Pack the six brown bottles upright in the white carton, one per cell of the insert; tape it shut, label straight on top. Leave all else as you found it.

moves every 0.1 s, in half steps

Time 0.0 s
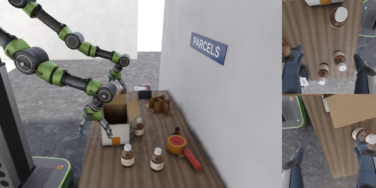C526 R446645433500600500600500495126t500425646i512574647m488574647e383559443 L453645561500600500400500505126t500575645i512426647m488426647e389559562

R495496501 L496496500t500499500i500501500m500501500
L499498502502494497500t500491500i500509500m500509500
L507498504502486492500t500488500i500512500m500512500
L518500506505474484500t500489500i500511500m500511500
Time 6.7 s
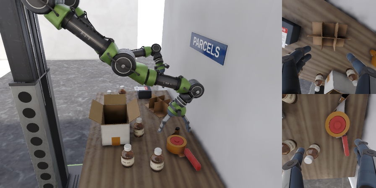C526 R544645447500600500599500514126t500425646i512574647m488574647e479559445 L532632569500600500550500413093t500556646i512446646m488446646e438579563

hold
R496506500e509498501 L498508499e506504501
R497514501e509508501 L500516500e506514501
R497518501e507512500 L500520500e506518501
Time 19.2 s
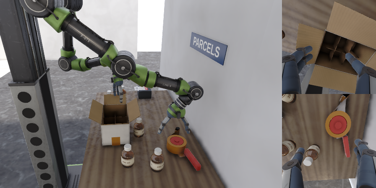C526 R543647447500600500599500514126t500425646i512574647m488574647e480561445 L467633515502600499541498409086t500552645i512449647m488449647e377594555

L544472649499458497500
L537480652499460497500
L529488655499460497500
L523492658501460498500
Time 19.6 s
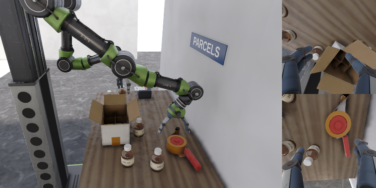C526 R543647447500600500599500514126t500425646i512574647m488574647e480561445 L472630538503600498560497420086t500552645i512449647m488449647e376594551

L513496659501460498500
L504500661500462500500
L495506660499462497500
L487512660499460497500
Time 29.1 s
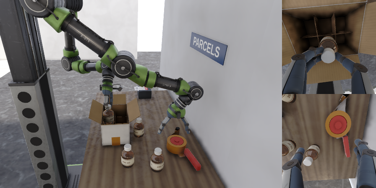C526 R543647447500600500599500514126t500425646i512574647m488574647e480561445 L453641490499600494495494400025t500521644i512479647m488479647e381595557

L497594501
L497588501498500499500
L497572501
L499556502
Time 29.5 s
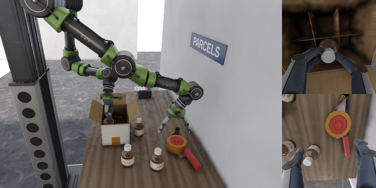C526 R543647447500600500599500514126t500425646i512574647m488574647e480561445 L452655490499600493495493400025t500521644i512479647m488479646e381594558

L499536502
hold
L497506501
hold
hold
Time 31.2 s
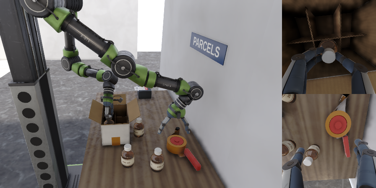C526 R543647447500600500599500514126t500425646i512574647m488574647e480561445 L453657490500600493495493400025t500522645i512480646m488479646e381594557

Lt500501500i500498500m500498500
Lt500502500i500497500m500497500
hold
hold
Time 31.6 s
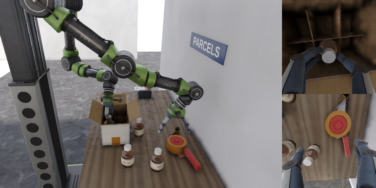C526 R543647447500600500599500514126t500425646i512574647m488574647e480561445 L453657490500600493495493400032t500525645i512476646m488476647e381594557

hold
Lt500501499
L497486501
L497466501
L501434498
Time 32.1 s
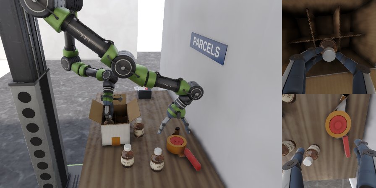C526 R543647447500600500599500514126t500425646i512574647m488574647e480561445 L453655490500600493495493400033t500526644i512476647m488476647e381594558

L508404495t500499500
L532390486501498503500i500499500m500499500
L566394472501496503500t500500501i500498500
L595408458501494505500t500501501m500499500
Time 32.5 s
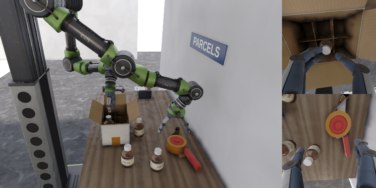C526 R543647447500600500599500514126t500425646i512574647m488574647e480561445 L458639487499600493496493400034t500526645i512475647m488475647e384595555

L616422450500494507500m500499500
L627436447500494507500
L633446449500494507500t500501500
L637456454500492507500
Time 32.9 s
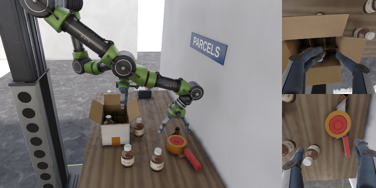C526 R544648447500600500599500514126t500425646i512574647m488574647e480561445 L478630479495600493500493400035t500527645i512474647m488474647e404594543

L641466458500492507500
L645482468499490509500
L647500480498488511500
L632528497498486511500
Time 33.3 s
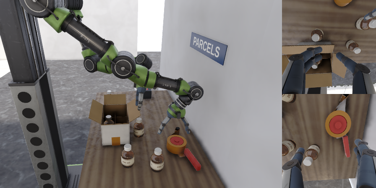C526 R543647447500600500599500514126t500425646i512574647m488574647e480561445 L498627475490599493505493400036t500527645i512474647m488474647e426587534

L611558513498486511500
L580574522499488509500
L553572524499490509500
L530554520
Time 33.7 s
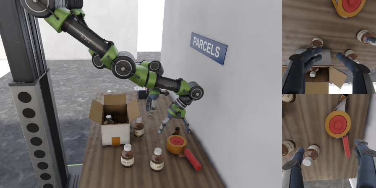C526 R544648447500600500599500514126t500425646i512574647m488574647e480561445 L514638477484598491513493401036t500527645i512474647m488474647e439580531

hold
L503512507
L498504503
hold
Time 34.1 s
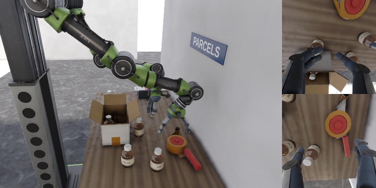C526 R544648447500600500599500514126t500425646i512574647m488574647e480561445 L515641478483598491513493401036t500527645i512474647m488474647e441579531

hold
hold
hold
B500499500
B500493500
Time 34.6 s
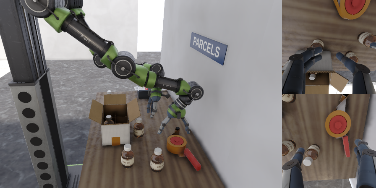C526 R544648447500600500599500514126t500425646i512574647m488574647e480561445 L515641478484598491513493401036t500527645i512474647m488474647e441579531

B500483500
B500470500
B500459500
B499450500
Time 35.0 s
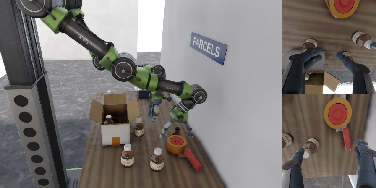C526 R545647435500600500599500514126t500425646i512574647m488574647e481561435 L517641466484598491513493401036t500527645i512474647m488474647e443579521

B499445500
B499442500
B500442500
B500444500
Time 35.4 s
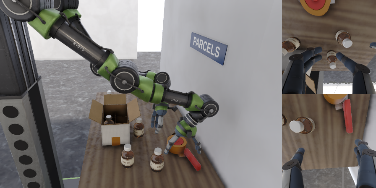C526 R549648409500600500599500514126t500425646i512574647m488574647e484561411 L520641440484598491513493401036t500527645i512474647m488474647e446579497

B500450500
B499457500
B499466500
B500477500
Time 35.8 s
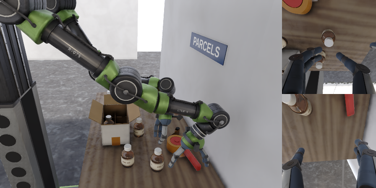C526 R551648392500600500599500514126t500425646i512574647m488574647e487561393 L523641423483598491513494401036t500527645i512474647m488474647e448579479

B500489500
hold
hold
hold
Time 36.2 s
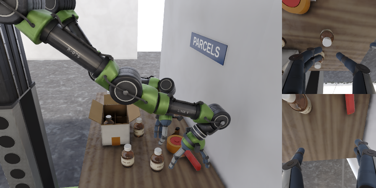C526 R551647392500600500599500514126t500425646i512574647m488574647e487561390 L523641423484598491513493401036t500527645i512474647m488474647e448579476

hold
hold
hold
hold
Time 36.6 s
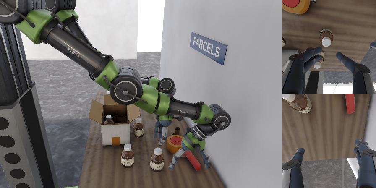C526 R551648391500600500599500514126t500425646i512574647m488574647e487561390 L523641422484598491513493401036t500527645i512474647m488474647e449579476

hold
hold
L497520505t500503500i500497500m500497500
L497540505i500496500m500496500
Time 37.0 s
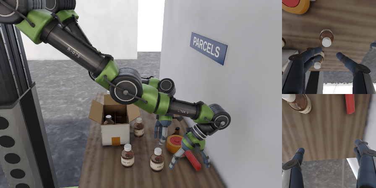C526 R551647392500600500599500514126t500425646i512574647m488574647e487561390 L523642423483598491513493401039t500529645i512473647m488473647e449579476

L499556506
L499556506
L499540506
hold
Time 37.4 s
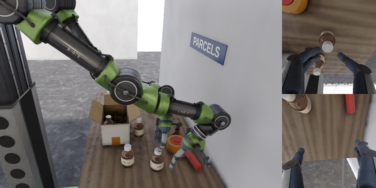C526 R551648391500600500599500514126t500425646i512574647m488574647e487561390 L523650423483598491513493401043t500530645i512470647m488471647e450578476

L498508503
R495496501
hold
L497498501
L497500501
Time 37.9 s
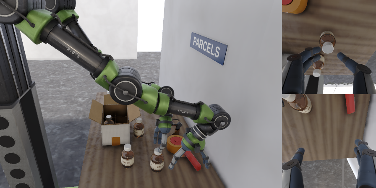C526 R551648391500600500599500514126t500425646i512574647m488574647e487561390 L523651423484598491513493401043t500530645i512470647m488471647e450578476

L498516503
L498534503
L497546505
L498548503
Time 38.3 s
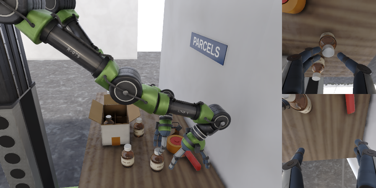C526 R551648391500600500599500514126t500425646i512574647m488574647e487561390 L523656424483598491513493401043t500530645i512470647m488471647e452577475

L496536502
hold
hold
hold
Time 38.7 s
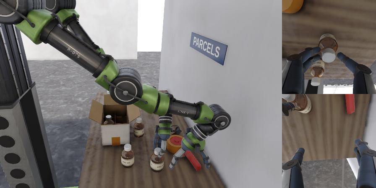C526 R551648391500600500599500514126t500425646i512574647m488574647e487561390 L523660424484598491513493401043t500530645i512470647m488471647e454575474

hold
Lt500497500i500504500m500504500
Lt500496500i500505500m500505500
Lt500496500i500505500m500505500
Lt500496500i500505500m500505500
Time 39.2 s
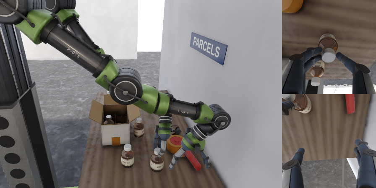C526 R551648391500600500599500514126t500425646i512574647m488574647e487561390 L523660424484598491513493401034t500526645i512475647m488475647e453575474

Lt500496500i500505500m500505500
Lt500496500i500505500m500505500
Lt500496500i500505500m500505500
Lt500496499i500503499m500504499
Lt500488496i500509497m500509497
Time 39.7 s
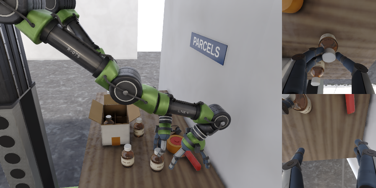C526 R551648391500600500599500514126t500425646i512574647m488574647e487561390 L523660424484598491513493401028t500524645i512479647m488479647e453575474

Lt500480492i500514494m500515494
L496494502t500480491i500515494m500516494
L496474502t500479492i500516495m500517494
L496446502t500480493i500516495
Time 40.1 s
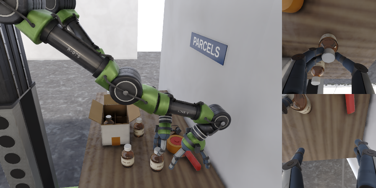C526 R551648391500600500599500514126t500425646i512574647m488574647e487561390 L523658424483598491513493401025t500521644i512479646m488479647e453576475

L494410506498498499500t500481493
L489380514500496500500i500517494
L477366531500494500500
L466360545500490500500
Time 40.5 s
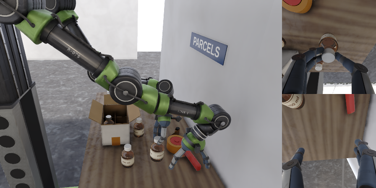C526 R551648391500600500599500514126t500425646i512574647m488574647e487561390 L522644425484598491515493401025t500521644i512480646m488479647e447580477

L457362556500488500500
L454362561500488500500
L452364565500488500500
L447368569501486503500
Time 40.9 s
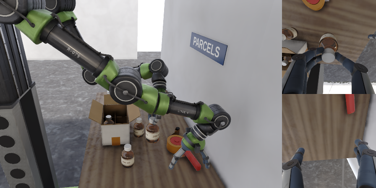C526 R551648392500600500599500514126t500425646i512574647m488574647e487561390 L515620435486598489522492403025t500521644i512480646m488479647e438586482

L439384580501484503500
L428408594501480503500
L418438610502478501500
L411464619500476500500
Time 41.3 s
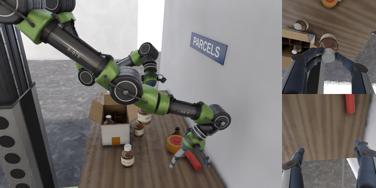C526 R551648391500600500599500514126t500425646i512574647m488574647e487561390 L506607447486598488531493405025t500521644i512480646m488479647e431589488

L408484624500474500500
L406496626499472502500
L406506626501472503500
L408512624501474503500
